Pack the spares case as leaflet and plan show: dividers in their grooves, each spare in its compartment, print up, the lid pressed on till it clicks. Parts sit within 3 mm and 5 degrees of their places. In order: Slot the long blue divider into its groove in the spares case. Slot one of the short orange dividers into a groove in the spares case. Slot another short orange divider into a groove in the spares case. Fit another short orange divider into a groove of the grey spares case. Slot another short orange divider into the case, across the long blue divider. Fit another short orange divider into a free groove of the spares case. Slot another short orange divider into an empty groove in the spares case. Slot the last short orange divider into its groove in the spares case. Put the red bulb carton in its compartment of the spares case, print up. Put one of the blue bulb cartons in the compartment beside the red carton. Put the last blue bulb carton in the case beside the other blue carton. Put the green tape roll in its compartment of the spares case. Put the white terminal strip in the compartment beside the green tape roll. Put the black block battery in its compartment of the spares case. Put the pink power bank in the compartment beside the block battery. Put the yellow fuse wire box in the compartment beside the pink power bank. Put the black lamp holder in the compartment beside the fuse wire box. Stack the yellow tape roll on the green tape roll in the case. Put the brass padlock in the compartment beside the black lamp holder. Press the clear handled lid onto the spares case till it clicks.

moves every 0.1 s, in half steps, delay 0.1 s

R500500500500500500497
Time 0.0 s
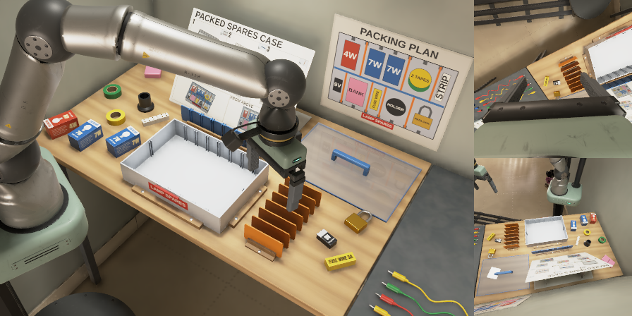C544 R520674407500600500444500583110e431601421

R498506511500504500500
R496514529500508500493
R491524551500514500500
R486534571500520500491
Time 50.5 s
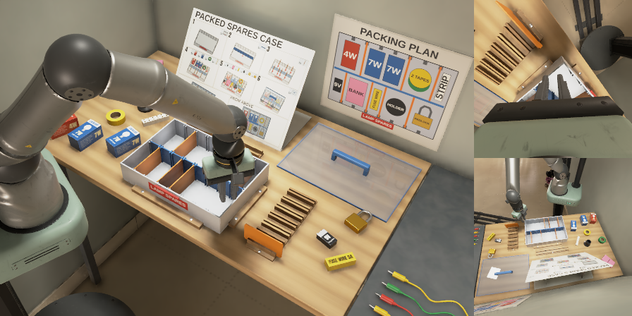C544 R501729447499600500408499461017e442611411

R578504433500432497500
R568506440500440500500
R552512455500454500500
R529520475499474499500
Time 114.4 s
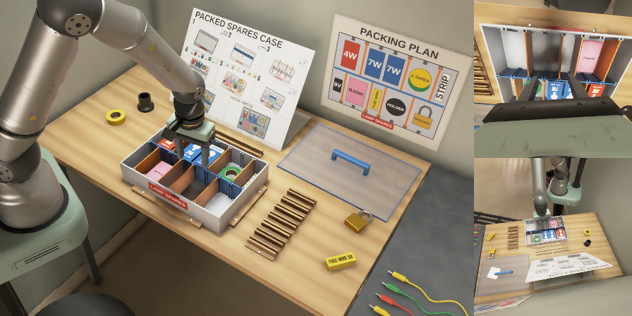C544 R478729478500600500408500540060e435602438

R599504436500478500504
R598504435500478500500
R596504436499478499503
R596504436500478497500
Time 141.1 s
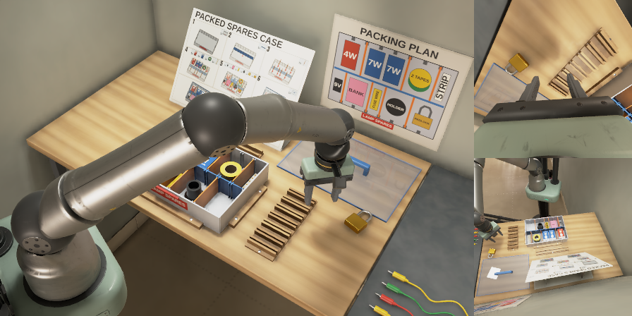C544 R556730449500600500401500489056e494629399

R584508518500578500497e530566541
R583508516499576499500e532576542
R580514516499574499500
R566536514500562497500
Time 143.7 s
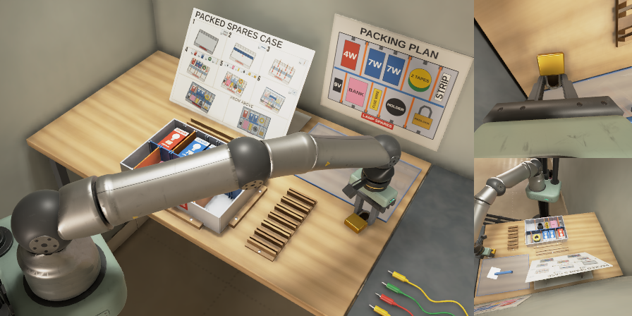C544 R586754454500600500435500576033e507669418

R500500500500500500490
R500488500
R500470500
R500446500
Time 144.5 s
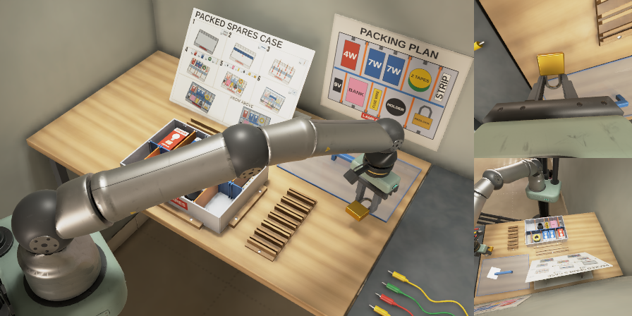C544 R583739455500600500435500576033e505656415

R386482509500490503500
R374498510500490503500e452410478
R374500510499490501500e450420484
R374500510499490501500
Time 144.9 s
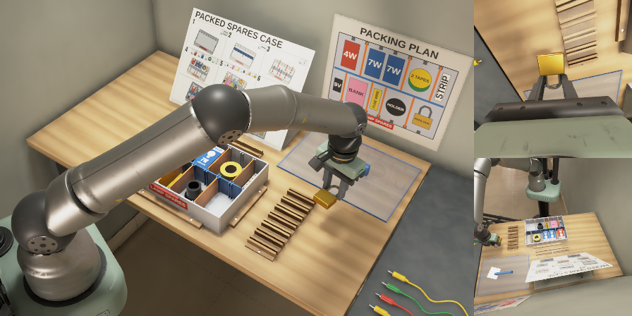C544 R556733457501600500429500570033e491627410

R373500511499490501500
R374500510499488501500
R374500510500488503500
R375500513500490503500
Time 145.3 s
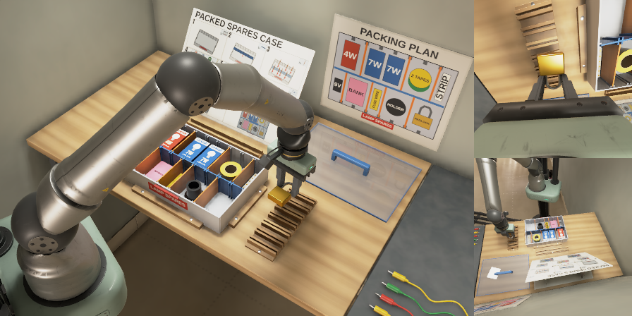C544 R532733459501600500424501565033e482616410

R376500511499490501500
R386502509499490501500
R401506507499492501500
R432512506500494500500
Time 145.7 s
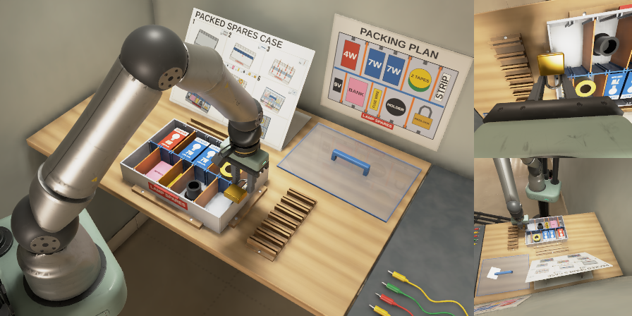C544 R502733462500600500419500558033e468606413

R462518506
R485512502500498503500
R496504499
hold
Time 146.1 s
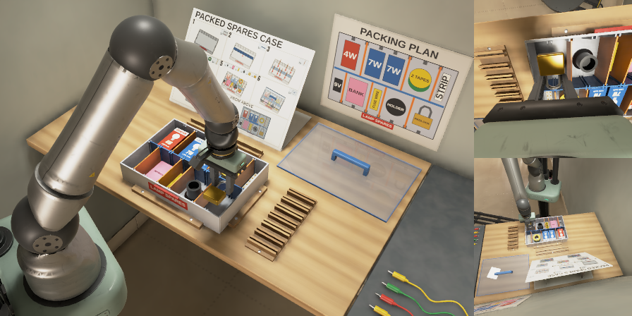C544 R495736463500600500417500556033e467606415

hold
R501518501
R501538501
R501556501e531530526
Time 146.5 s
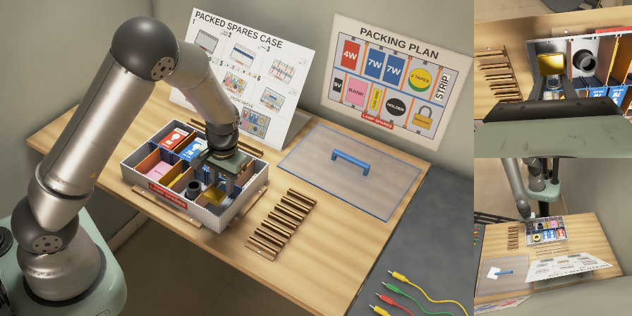C544 R495738463500600500417500556033e468607416

R499562499e532534530
R499552499e524530527
R500536500e515522522
R500518500e508512512
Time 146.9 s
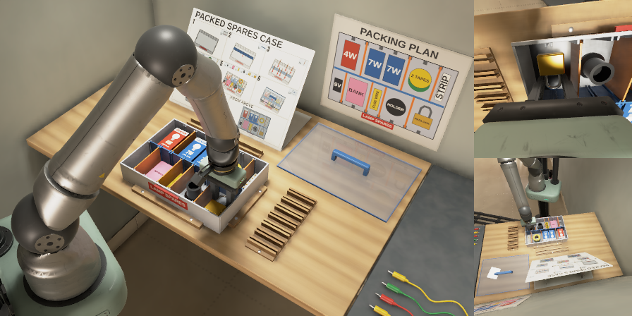C544 R495751463499600500417499556033e475614422

Re502504504
hold
hold
R500502500500500500510
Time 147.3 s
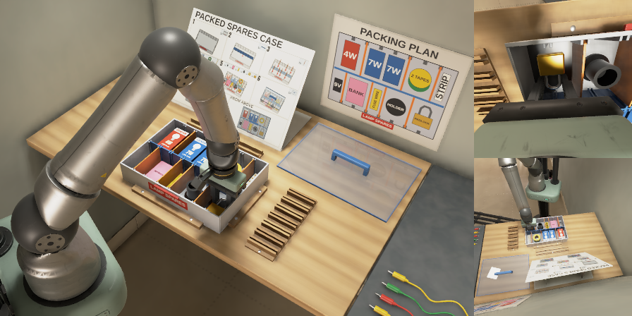C544 R495753463499600500417500556033e475615423

R500502500500500500506
hold
hold
R500488500
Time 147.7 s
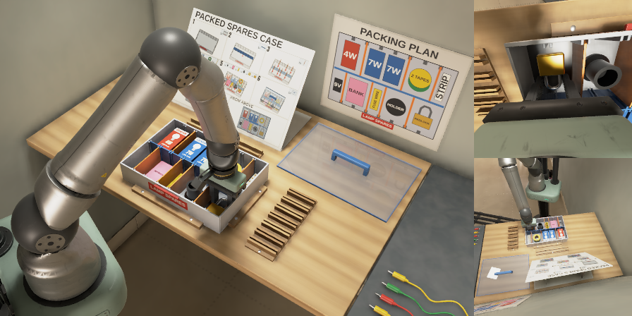C544 R495753463499600500417500556039e476615423

R500466500
R500436500
R500406500
R522404509500490497500
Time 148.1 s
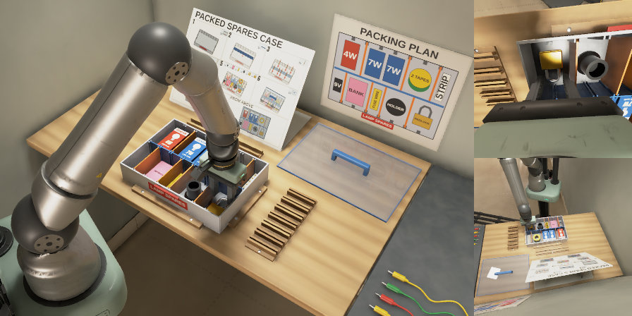C544 R495743463500600500417500556039e472611419

R561430526501470493500
R592462541502454491500
R610488546501444490500e559544497
R617502550500440489500
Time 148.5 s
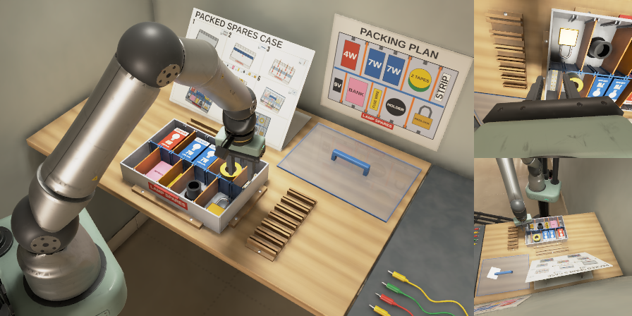C544 R509729469505600502406504533039e470607413

R618508551498440487500
R618506551498442485500
R618506551498442485500
R618506551495442485500
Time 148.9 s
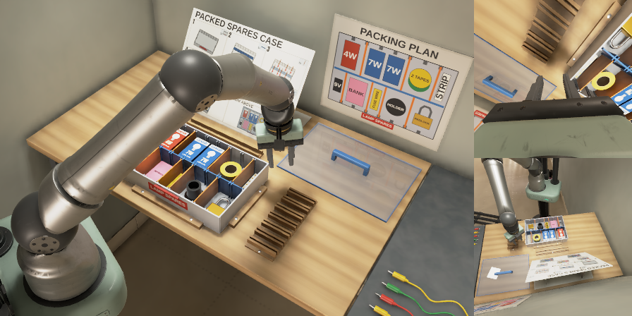C544 R539730481514599504402514483039e487624416

R618506551494442483500
R617506553494440483500
R620508553494440483500
R613512552491446483500
